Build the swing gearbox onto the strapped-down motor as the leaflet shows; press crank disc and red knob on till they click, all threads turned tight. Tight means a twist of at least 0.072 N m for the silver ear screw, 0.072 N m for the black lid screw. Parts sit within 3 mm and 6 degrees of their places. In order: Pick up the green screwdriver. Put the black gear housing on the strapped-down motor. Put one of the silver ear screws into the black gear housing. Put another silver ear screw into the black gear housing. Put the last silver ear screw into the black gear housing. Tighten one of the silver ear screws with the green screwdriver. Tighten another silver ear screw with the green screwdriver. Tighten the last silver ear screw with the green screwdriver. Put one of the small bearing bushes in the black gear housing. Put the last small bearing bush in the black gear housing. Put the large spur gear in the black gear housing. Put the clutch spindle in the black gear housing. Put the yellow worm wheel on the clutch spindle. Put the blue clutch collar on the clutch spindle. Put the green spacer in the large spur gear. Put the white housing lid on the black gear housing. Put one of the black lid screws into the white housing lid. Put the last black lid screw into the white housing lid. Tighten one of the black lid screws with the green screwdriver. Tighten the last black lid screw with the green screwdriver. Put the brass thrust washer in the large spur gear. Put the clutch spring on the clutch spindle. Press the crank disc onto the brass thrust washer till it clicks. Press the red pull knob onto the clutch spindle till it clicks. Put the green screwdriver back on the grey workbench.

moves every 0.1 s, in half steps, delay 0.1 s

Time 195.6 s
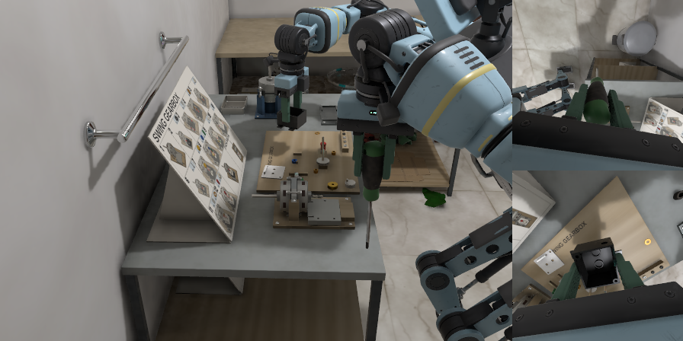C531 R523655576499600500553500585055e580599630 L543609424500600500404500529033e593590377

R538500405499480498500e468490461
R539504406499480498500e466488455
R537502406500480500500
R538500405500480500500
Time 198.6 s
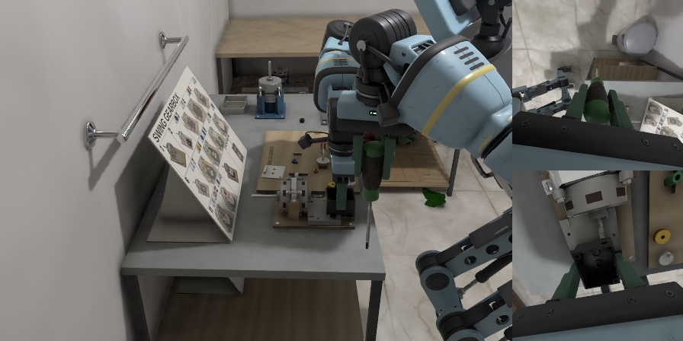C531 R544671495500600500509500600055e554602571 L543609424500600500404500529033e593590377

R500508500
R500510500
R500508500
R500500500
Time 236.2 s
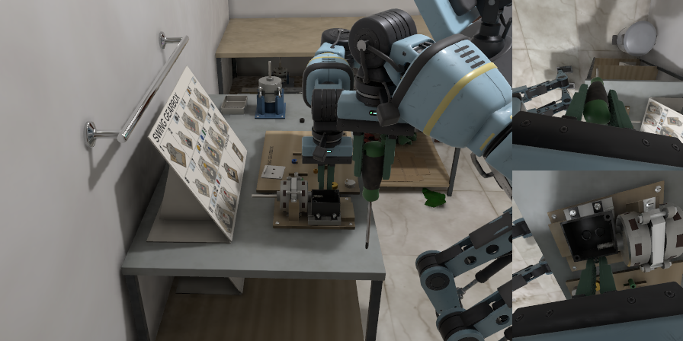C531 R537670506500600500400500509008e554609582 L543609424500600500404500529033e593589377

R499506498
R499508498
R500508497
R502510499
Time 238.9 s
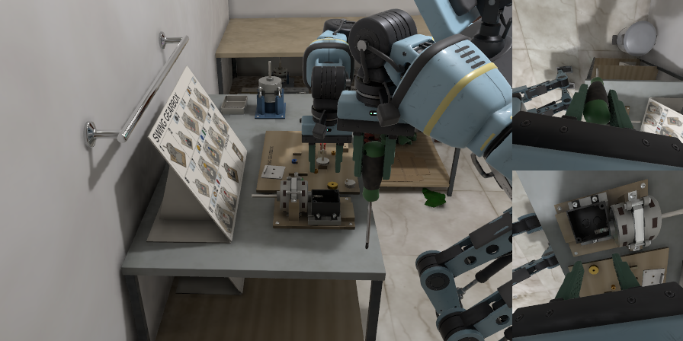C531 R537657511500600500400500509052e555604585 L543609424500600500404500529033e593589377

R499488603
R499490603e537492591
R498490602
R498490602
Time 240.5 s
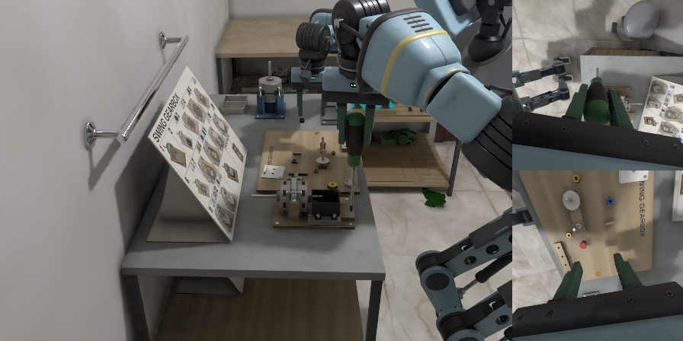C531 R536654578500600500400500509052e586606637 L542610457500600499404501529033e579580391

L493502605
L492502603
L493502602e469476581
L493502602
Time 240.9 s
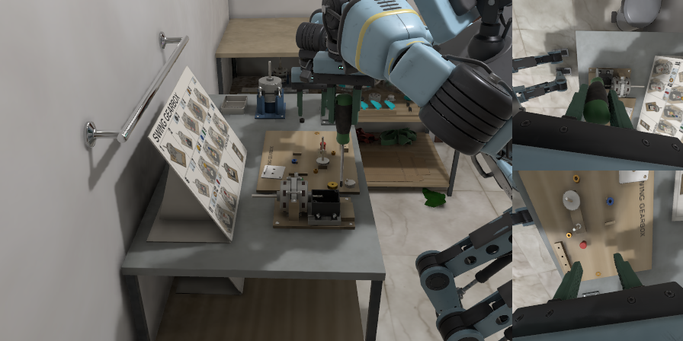C531 R536654578500600500400500509052e586606637 L541610477501600500404501529033e570575408

L495502601
L495508591
L495522567
L498536538
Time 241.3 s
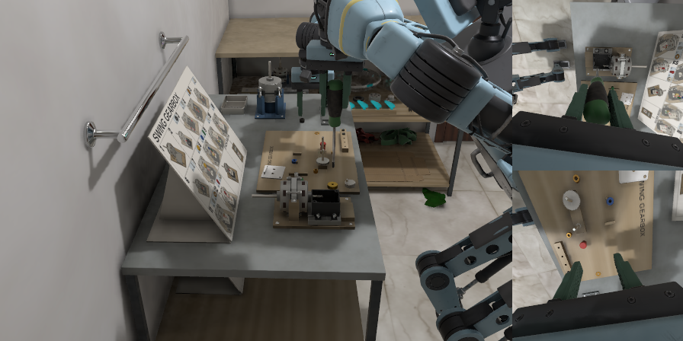C531 R536654578500600500400500509052e586606637 L540612500501600500404501529033e564572427

L499546516
L500548503e492514496
L500546500
L500534500
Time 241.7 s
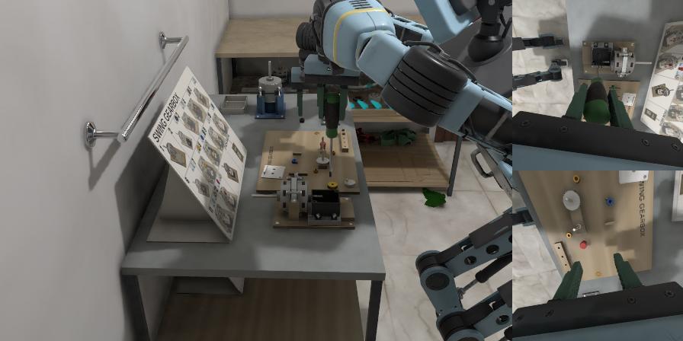C531 R536654578500600500400500509052e586606637 L539622504500600500404500529033e561575430

hold
hold
R500500500 L502498499
hold
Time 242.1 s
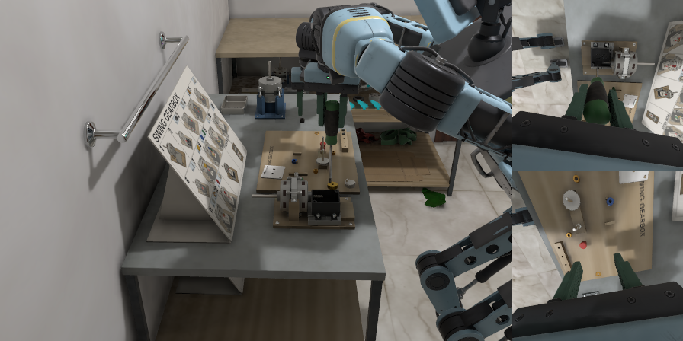C531 R536654578500600500400500509052e586606637 L539625504501600500404500529033e560577429

L496504505
L489514512
L487524516
L491532511500504503500
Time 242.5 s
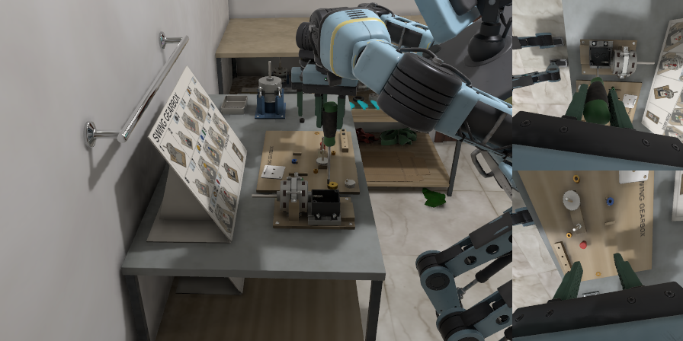C531 R536654578500600500400500509052e586606637 L538627505501600500404501529033e560578430

L496536505501508502500
L500532500500510500500
L502522499500508500500
L500512500
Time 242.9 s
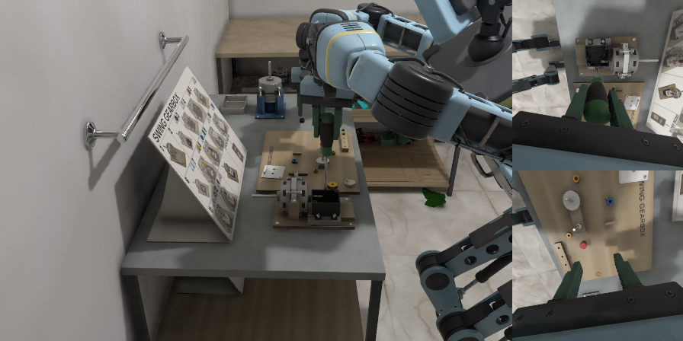C531 R536654578500600500400500509052e586606637 L537634506500600500406500535033e558581431

hold
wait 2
L501502502
L500506503499500498500
L501512502
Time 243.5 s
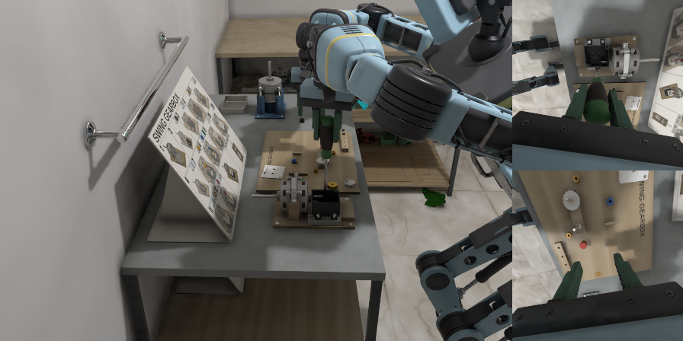C531 R536654578500600500400500509052e586606637 L537635506500600500406500535033e557582431

L500512500
L502508499
hold
L500508500
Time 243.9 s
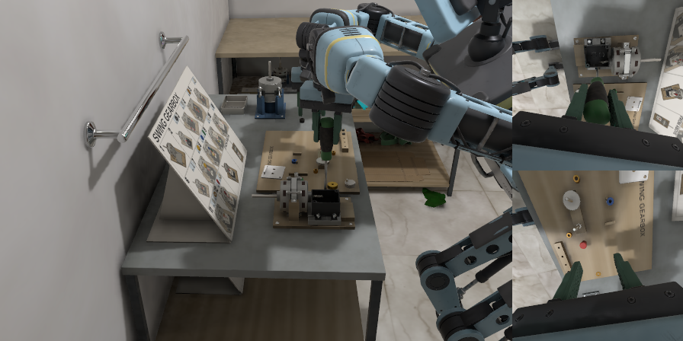C531 R536654578500600500400500509052e586606637 L537636506500600500406500535033e557583432

hold
hold
L502508499502546499500e498508497
L502508499502592499500e494518495
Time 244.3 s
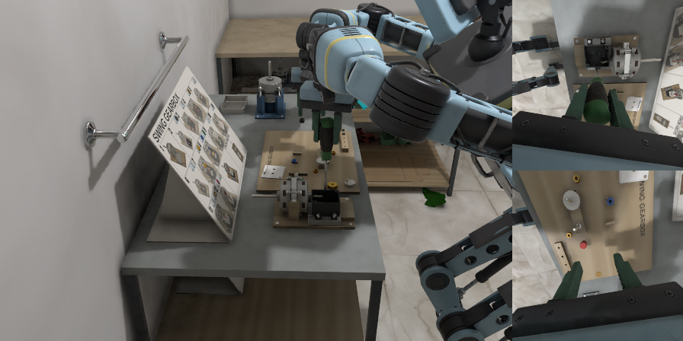C531 R536654578500600500400500509052e586606637 L537636507500600500406500535033e557583432

L502508499500610497500e489528498
L500508500500614497500e490526497
L502506499500614497500
L502506499500612497500
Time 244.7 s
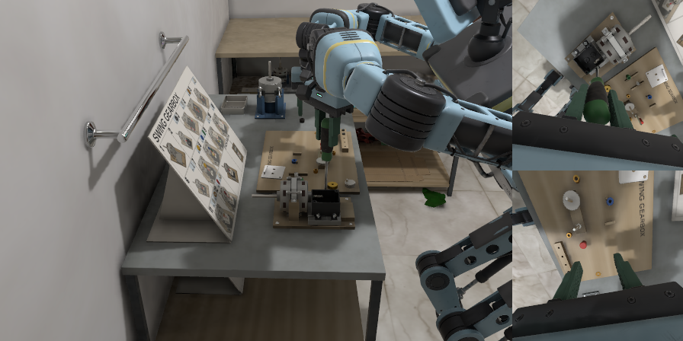C531 R536654578500600500400500509052e586606637 L537636506500600500446500584033e556587431

L502506499500614497500
L502506499500606497500e494518499
L502506499499566498500
L502506499499524498500
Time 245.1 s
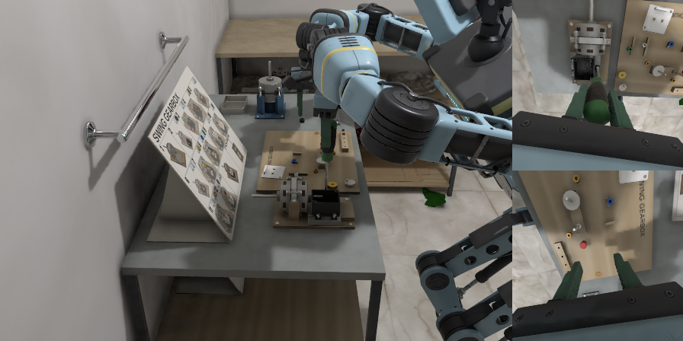C531 R536654578500600500400500509052e586606637 L537636506500600500535500594033e554592431

hold
hold
L500504500499542498500
L500502500499586498500
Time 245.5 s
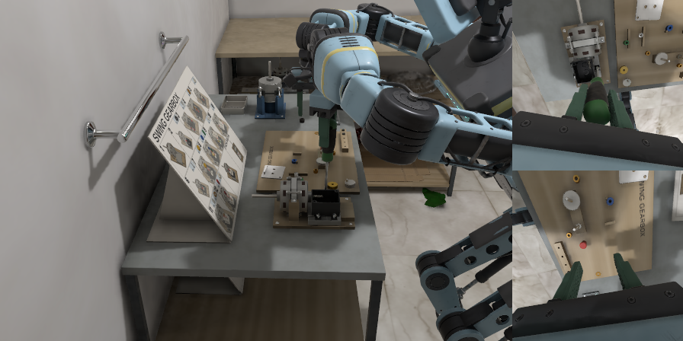C531 R536654578500600500400500509052e586606637 L537636506500600500545500589033e554592431

L500502500500604497500
L500502500500604497500e496516501
L500502500502604499500
L502502499500604500500
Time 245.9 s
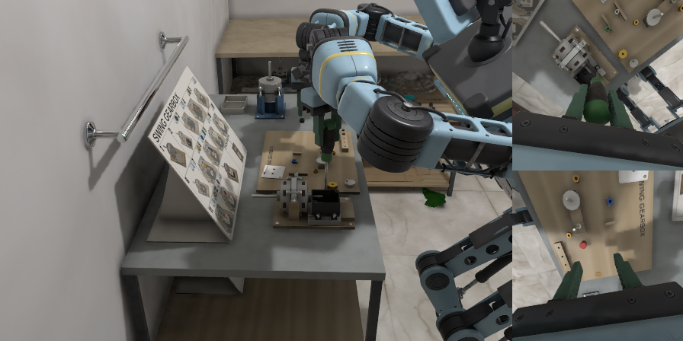C531 R536654578500600500400500509052e586606637 L537636506500600500592500540033e553596432

L500502500500604500500e497514500
L499502498500604497500
L499502498500602497500e502494499
L499502498502602499500e503486498
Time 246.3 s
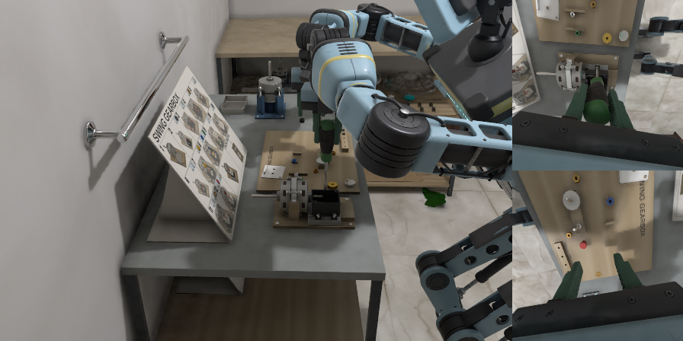C531 R536654578500600500400500509052e586606637 L537636506500600500594500465033e552599432

L500502500500604500500
L500502500500604500500
L499502498502604499500e500498503
L499502498502604499500e503486498
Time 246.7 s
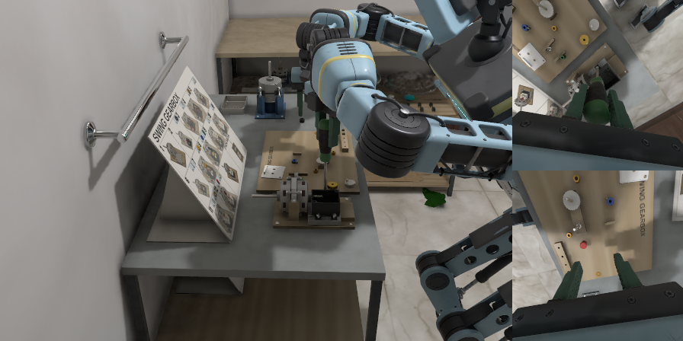C531 R536654578500600500400500509052e586606637 L537636506500600500551500414033e552599432

L500502500502604499500
L498502501500596500500e498506504
L498502501500562500500
L500502500500522500500
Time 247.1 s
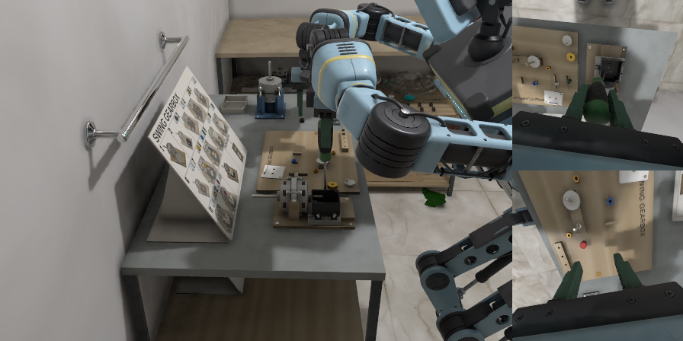C531 R536654578500600500400500509052e586606637 L537636506500600500469500405033e552598432

hold
hold
L500494500
L500488500500492500500
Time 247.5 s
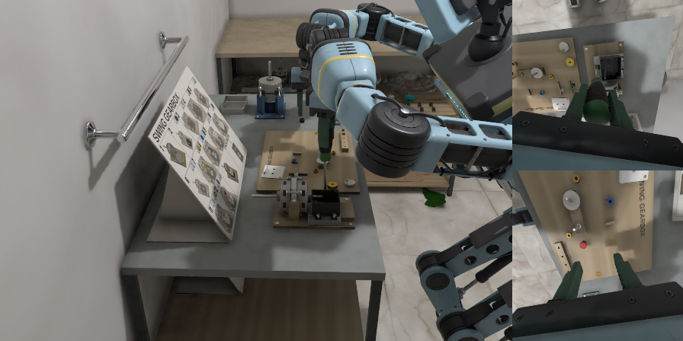C531 R536654578500600500400500509052e586606637 L537636506500600500460500409033e552598432

L500488500500452500500
L500494500498408501500
L500498500498388501500e506478498
L500498500498384501500
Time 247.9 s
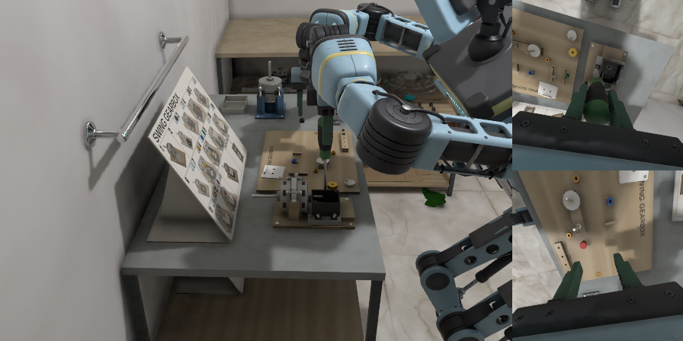C531 R536654578500600500400500509052e586606637 L537635506500600500504500400033e552597432

L502498499498384501500
L500500500498384501500e507482495
L500500500501386502500
L500498500500386500500e508478497
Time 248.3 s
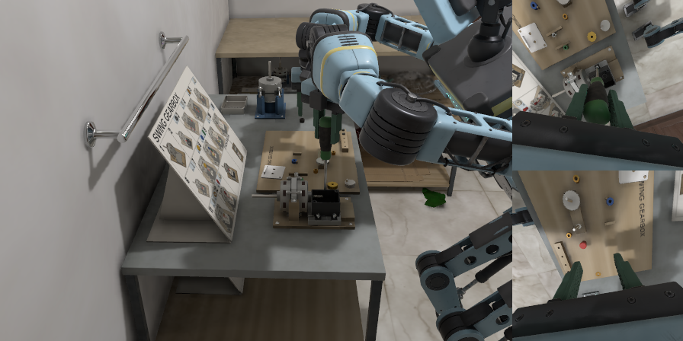C531 R536654578500600500400500509052e586606637 L537635506500600499579500438033e554592432

L501498502498382501500
L501500502498384501500e510472500
L501500502498386501500
L500498500500384500500
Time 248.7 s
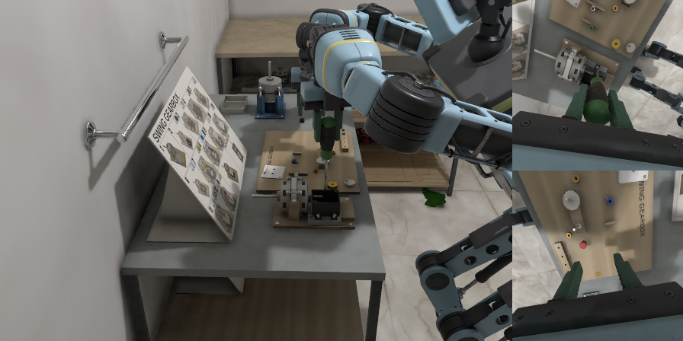C531 R536654578500600500400500509052e586606637 L537635506500600500598500520033e556587431

L500500500500384500500e510476500
L500500500498386501500
L500498500498384501500
L498498501498384501500e512472504
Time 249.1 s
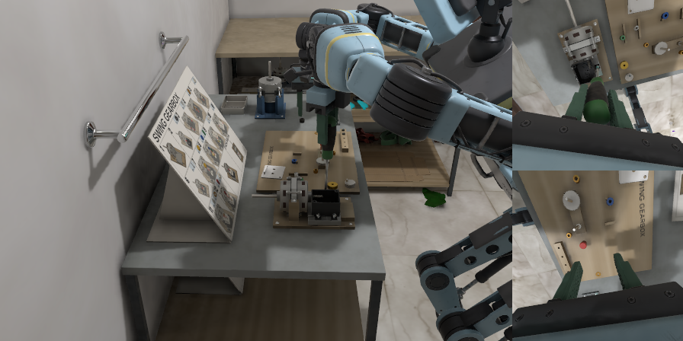C531 R536654578500600500400500509052e586606637 L537635506500600499548500588033e558582432

L497500500500384500500
L500498500500384503500e516468506
L500500500498384501500
L500498500498384501500e519466509
